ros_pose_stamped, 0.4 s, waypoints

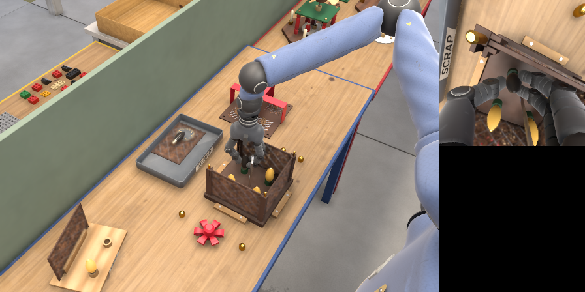R 686 -338 82, -1 0 -100, -88 -47 1, 18, tips 0 -20 176, 15 20 178, -15 19 178. Base. Camera 172 504 1161, 41 -56 -72, -79 -61 2
pose: {position: {x: 0.6860, y: -0.3378, z: 0.0820}, orientation: {x: 0.857, y: -0.515, z: -0.004, w: 0.001}}
gripper: {position: 0.0175}
thumb: {thumb_x: 0.0000, thumb_y: -0.0205, thumb_z: 0.1760}
index: {index_x: 0.0152, index_y: 0.0202, index_z: 0.1777}
middle: {middle_x: -0.0152, middle_y: 0.0189, middle_z: 0.1777}
base: {forward: 0.0000, left: 0.0000, turn_left: 0.000}

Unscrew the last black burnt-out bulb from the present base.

pose: {position: {x: 0.6862, y: -0.3383, z: 0.0848}, orientation: {x: 0.856, y: -0.517, z: -0.004, w: 0.000}}
gripper: {position: 0.0028}
thumb: {thumb_x: 0.0000, thumb_y: -0.0127, thumb_z: 0.1729}
index: {index_x: 0.0152, index_y: 0.0132, index_z: 0.1751}
middle: {middle_x: -0.0152, middle_y: 0.0115, middle_z: 0.1747}
base: {forward: 0.0000, left: 0.0007, turn_left: 0.000}
